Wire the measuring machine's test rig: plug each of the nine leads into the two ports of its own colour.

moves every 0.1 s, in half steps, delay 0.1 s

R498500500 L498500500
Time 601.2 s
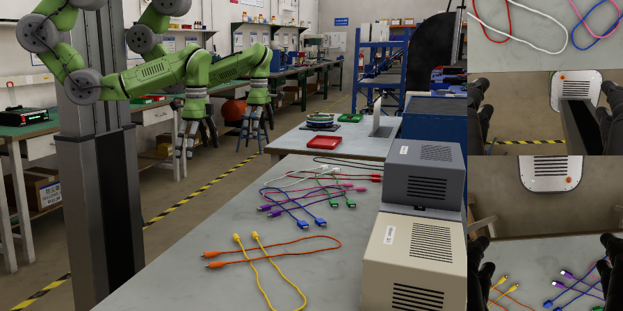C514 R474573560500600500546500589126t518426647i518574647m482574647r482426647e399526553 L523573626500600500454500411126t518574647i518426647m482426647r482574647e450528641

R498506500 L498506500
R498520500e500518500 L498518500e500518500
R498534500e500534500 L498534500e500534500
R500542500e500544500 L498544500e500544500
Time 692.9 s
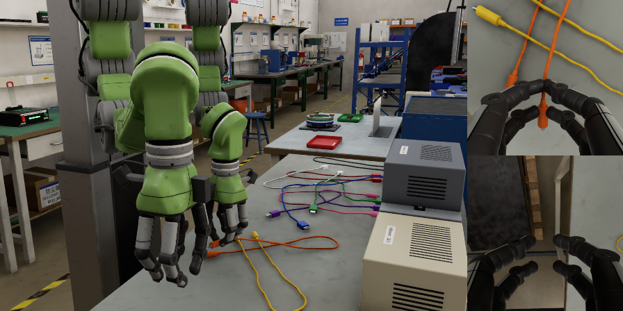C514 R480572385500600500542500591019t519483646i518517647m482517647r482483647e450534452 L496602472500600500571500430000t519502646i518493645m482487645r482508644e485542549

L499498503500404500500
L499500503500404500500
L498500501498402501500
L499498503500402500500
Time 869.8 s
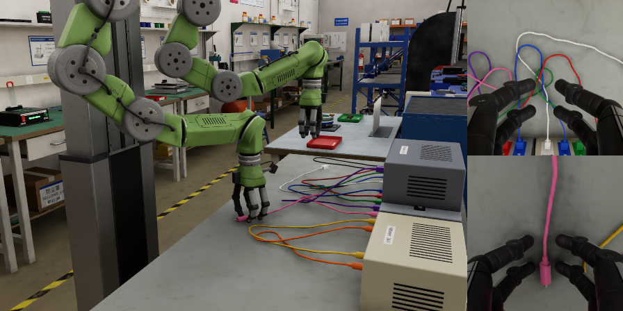C514 R512616539501600501552500414024t518480647i518520646m482519646r482480646e446539499 L565572608500600500542500591021t518518647i518481647m482481647r482519646e494530587

Rt500505500i500495500m500496501r500504501
Rt500505500
Rt500505500i500495500
Rt500505500i500495500m500495500r500505500
Rt500505500i500495500m500495500r500505500
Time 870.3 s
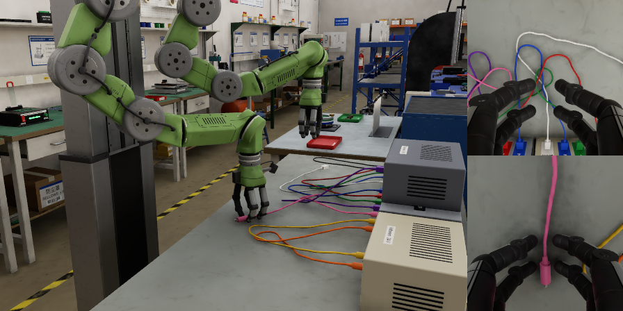C514 R512616539501600501552500414016t518485647i518516647m482518647r482482647e446539499 L564572608500600500542500591021t518518646i518481647m482481647r482519646e494530587

Rt500505500i500495500m500495500r500505500
Rt500505500i500495500m500495500r500505500
Rt500505500i500495500m500496500
Rt500505500i500495500m500501500r500499500
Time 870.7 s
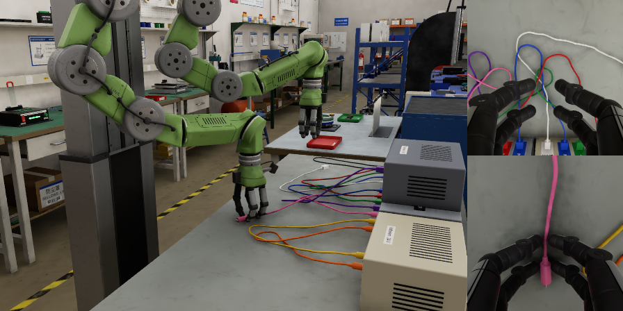C514 R512616539501600501552500414003t518491647i518510647m482514646r482486646e446539499 L565572608500600500542500591021t518518647i518481647m482481647r482519646e494530587

Rt500506500i500494500m500501500r500499500
Rt500506499i500494499
Rt500505499i500493499
Rt500509496i500487495m500490497r500510497
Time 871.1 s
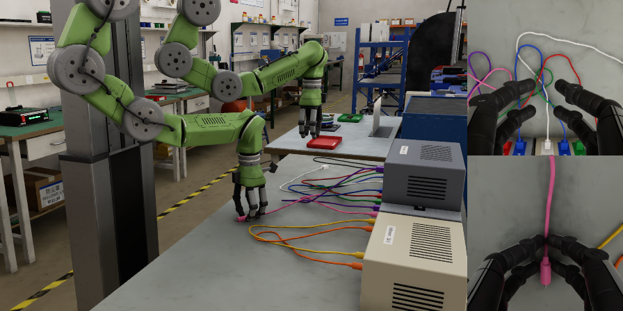C514 R512616539502600501552500414000t518493648i518509648m482515647r482485646e446539499 L564572608500600500542500591021t518518646i518481647m482481647r482519646e494530587

Rt500521488i500471483m500473487r500526487
Rt500531479i500458469m500460475r500539475
Rt501533476i500456465m500459471r500541471
Rt501532477i500457466m500460472r500540472
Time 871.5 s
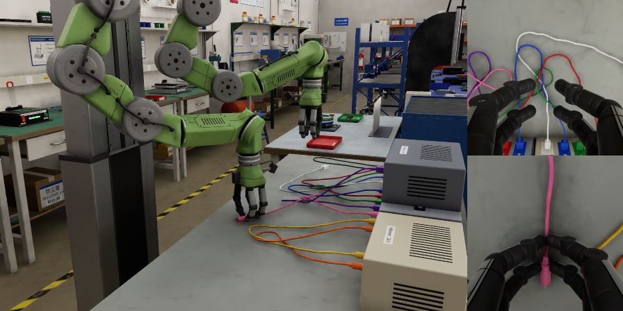C514 R512616539502600502552500414000t518495647i518507647m482511646r482489645e446539498 L565572608500600500542500591021t518518646i518481647m482481647r482519646e494530587

R496508495i500457467
R496492495t500531479r500539473
R496474495498500501500i500459468
R497450499498500501500t500531478
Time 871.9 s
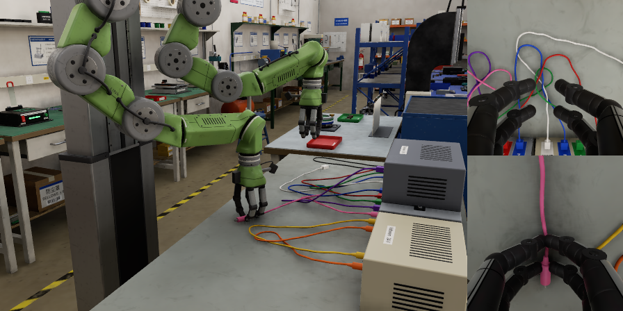C514 R511616539501600501552500414000t518496647i518505646m482511645r482489645e446539499 L565572608500600500542500591021t518518647i518481647m482481647r482519646e494530587

R498438501
R497446499499500503500
R498458501
R497478499
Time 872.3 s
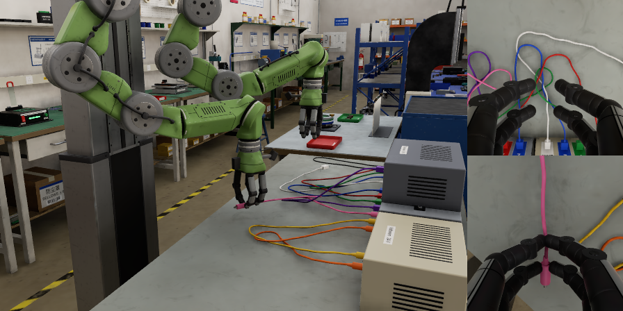C514 R511605539501600500552500414000t518495647i518505646m482511645r482489645e445535498 L565572608499600500542501591021t518518646i518481647m482481647r482519646e494530587

L497498499
hold
hold
R498478501
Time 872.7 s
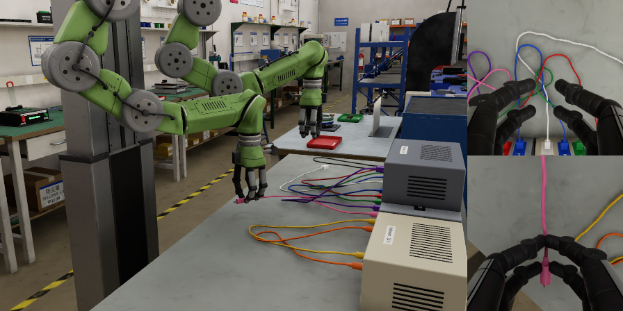C514 R511602539500600500552500414000t518495647i518505646m482511645r482489645e446534498 L565572608499600500542500591021t518518646i518481647m482481647r482519646e494530587

R498454501
R498430501
R496418497
R497410499e504472503
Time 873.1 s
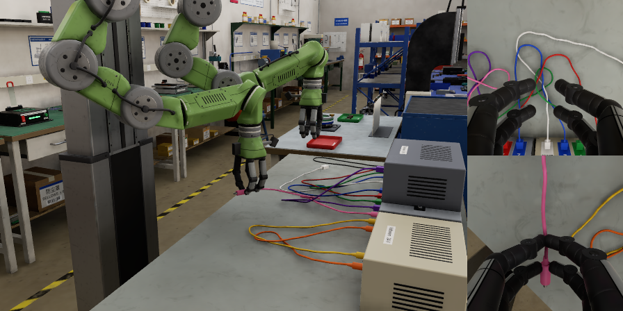C514 R511594539500600500552500414000t518495647i518505646m482511645r482489645e445532498 L565572608499600500542501591021t518518646i518481647m482481647r482519646e494530587

R497414499e509480505
R497432499
R497452499498494501500
R497474499498466501500
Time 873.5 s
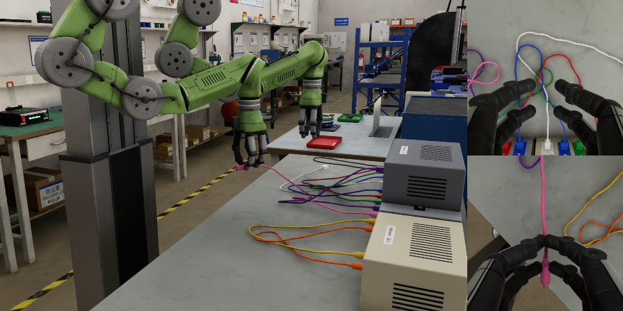C514 R511577539501600500552500414000t518495647i518505646m482511645r482489645e446527499 L565572608499600500542501591021t518518646i518481647m482481647r482519646e493530587

R498490501501434502500
R497500499501416502500
R497500499500412500500
R497498499500412500500
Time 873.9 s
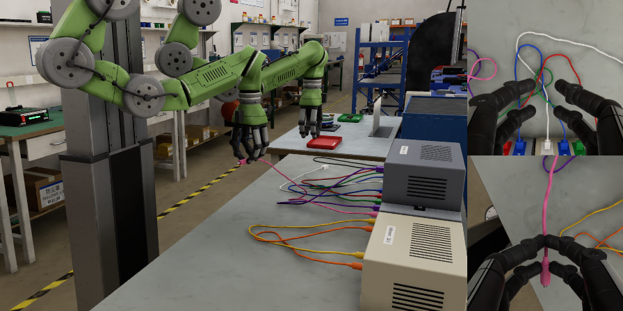C514 R511574539500600500580500440000t518495647i518505646m482511645r482489645e447527499 L565572608499600500542500591021t518518646i518481647m482481647r482519646e493530587

R500498496500418500500
R506500475500438500500
R517500450500460500500
R525498426500466500500
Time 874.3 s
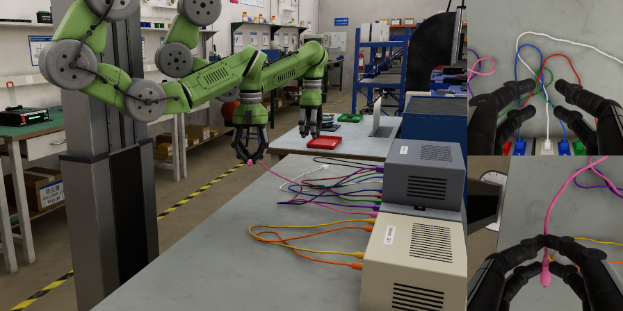C514 R512574537500600500600500492000t518495647i518505646m482511645r482489645e447529499 L565572608499600500542500591021t518518647i518481647m482481647r482519646e493530587

R532498412500464500500e507518488 Le500498500
R536500406500462500500
R535500404499462498500
R535498404499462498500e516500488
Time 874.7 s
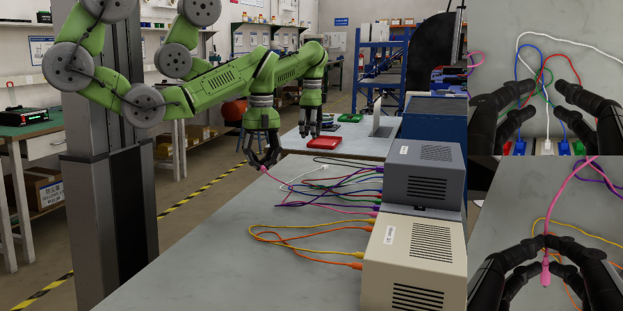C514 R519574520499600501598500518000t518495647i518505646m482511645r482489645e449532497 L565572608499600500542501591021t518518646i518481647m482481647r482519646e493530587

R534498407497460499500e520494486
R534498407498460501500
R531500406500460500500
R525498402499460498500
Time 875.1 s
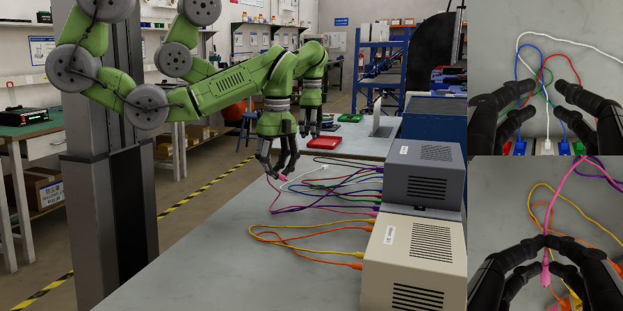C514 R527574501499600501589501545000t519495647i518505646m482511645r482489645e453532494 L565572608499600500542501591021t518518646i518481647m482481647r482519646e493529587

R520498400497462499500e523498478
R516498402497462499500e524492476
R515498400499460498500
R513498401499460498500
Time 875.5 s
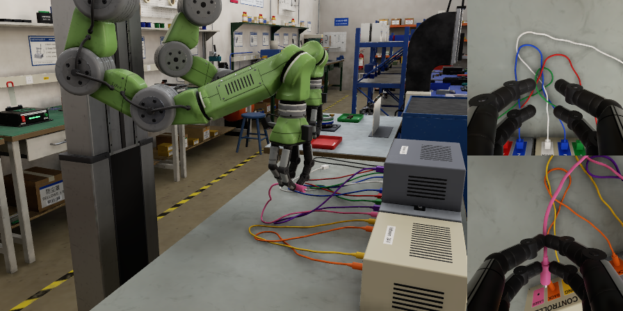C514 R532574481499600501574500568000t519495647i518505646m482511645r482489645e459532489 L565572608500600500542500591021t518518646i518481647m482481647r482519646e493529587

R515498400499460498500
R516500402498462501500
R515506405498464501500
R516528426497472499500
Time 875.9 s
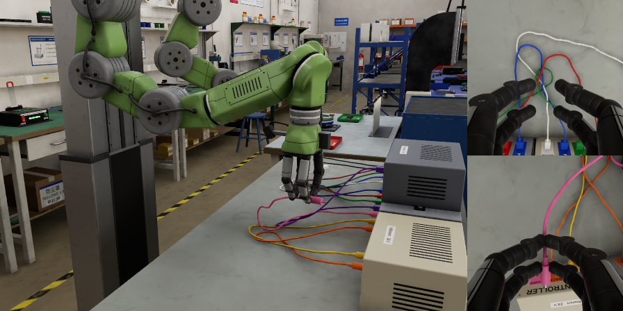C514 R535574460499600501552500586000t519495647i518505646m482511645r482489645e465532482 L565572608500600500542500591021t518518646i518481647m482481647r482519646e493529587

R517552452497482499500
R517566475497492499500
R516570486
R514572493
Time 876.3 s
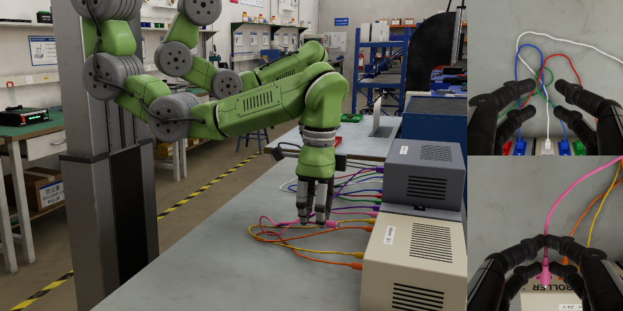C514 R539583448498600501539500592000t519495647i518505646m482511645r482489645e471535477 L565572607500600500542500591021t518518646i518481647m482481647r482519646e493529587

R515572495
R515572495
R515570495
R519554493
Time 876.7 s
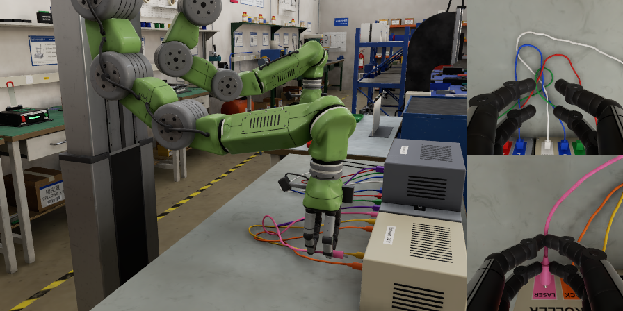C514 R543598447498600501539500592000t519495647i518505646m482511645r482489645e473539476 L565572608500600500542500591021t518518647i518481647m482481647r482519646e493529587

R522536494
R514518498
R504506500
hold
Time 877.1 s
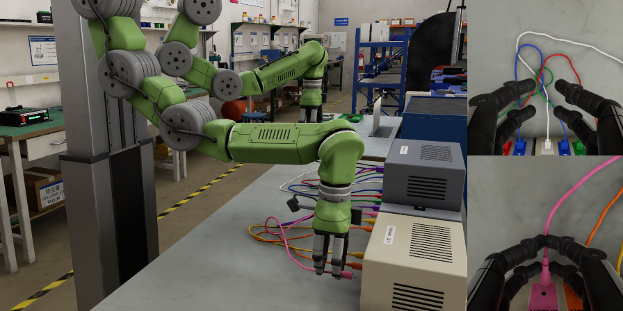C514 R547607445498600500539501592000t519495647i518505646m482511645r482489645e477539475 L565572608499600500542500591021t518518646i518481647m482481647r482519646e493529587

hold
hold
hold
R506498495
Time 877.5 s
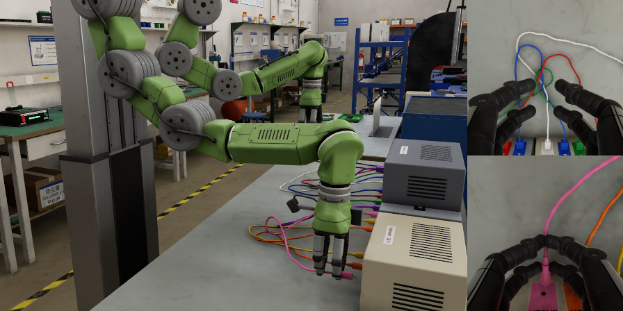C514 R547607445498600500539501592000t519495647i518505646m482511645r482489645e476539475 L565572608500600500542500591021t518518646i518481647m482481647r482519646e493529587

R512500488
R514498487
R510500493
R511498495
